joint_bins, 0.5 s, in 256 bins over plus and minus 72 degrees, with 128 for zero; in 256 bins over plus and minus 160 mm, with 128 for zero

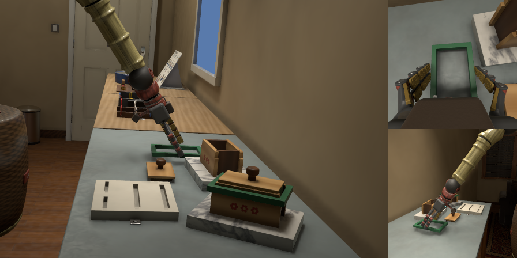R joints -20 4 73 68 -61 8 79, 667 193 36, 53 5 -85, 1 -100 -5, 115. Torso joints 281. Camera 501 -1336 439, 13 97 -21, 99 -12 8

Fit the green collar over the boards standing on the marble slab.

129 126 106 140 148 147 127 199 128
